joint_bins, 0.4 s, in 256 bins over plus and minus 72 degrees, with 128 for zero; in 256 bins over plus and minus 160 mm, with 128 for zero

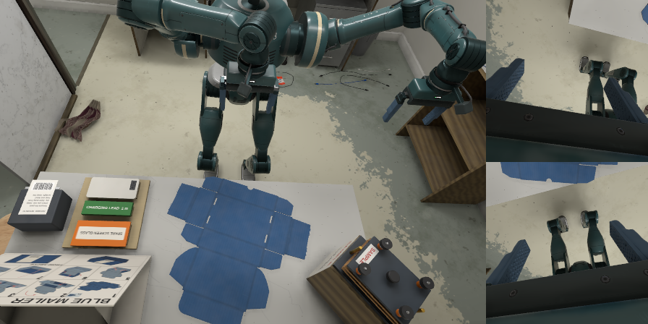R joints 131 14 -100 82 -51 97 -114, 416 -20 1166, 0 0 -100, 0 -100 0, 110. L joints -16 126 27 84 124 -100 11, 412 435 1158, 0 0 -100, 0 -100 0, 110. Torso joints 353. Base. Camera 908 -82 1687, -52 9 -85, 0 99 10

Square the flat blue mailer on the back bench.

128 128 128 128 128 128 128 157 143 121 112 144 125 137 130 151 127 128 128 128
